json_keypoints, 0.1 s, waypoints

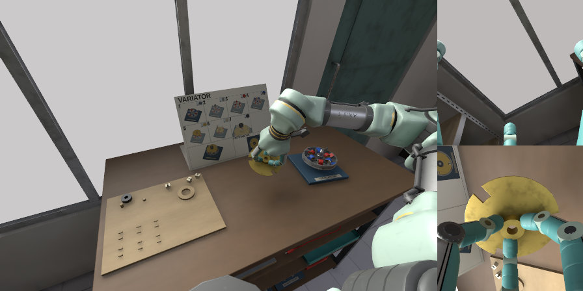R 444 -422 143, 36 -18 -92, -65 66 -38, 22, tips 0 -17 146, 18 11 146, -16 10 146. L 398 390 413, 98 -20 -7, -21 -98 -5, 142, tips 0 82 147, 71 -41 147, -71 -41 147. Base. Head -30 36. Camera 100 -44 546, 70 -40 -59, -50 -87 0
{"right": {"points": [401.1, -400.6, 253.1, 457.7, -435.8, 151.1, 430.6, -408.0, 135.1], "thumb": [0.0, -16.8, 146.1], "index": [18.1, 11.0, 146.2], "middle": [-16.3, 9.7, 145.8]}, "left": {"points": [280.4, 414.5, 421.2, 380.8, 311.0, 408.5, 414.3, 469.4, 416.8], "thumb": [0.0, 82.0, 146.6], "index": [71.1, -41.0, 146.5], "middle": [-71.1, -41.0, 146.5]}, "base": [0.0, 0.0, 0.000], "head": [-0.519, 0.627]}

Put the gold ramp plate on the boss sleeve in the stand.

{"right": {"points": [389.7, -512.7, 261.6, 437.6, -547.9, 156.4, 420.7, -528.3, 145.9], "thumb": [0.0, -5.8, 141.1], "index": [1.1, 2.0, 137.2], "middle": [-0.6, 2.1, 137.8]}, "left": {"points": [280.7, 415.1, 421.1, 381.3, 311.7, 408.4, 414.6, 470.1, 416.8]}, "base": [0.1, 0.7, 0.000], "head": [-0.518, 0.627]}
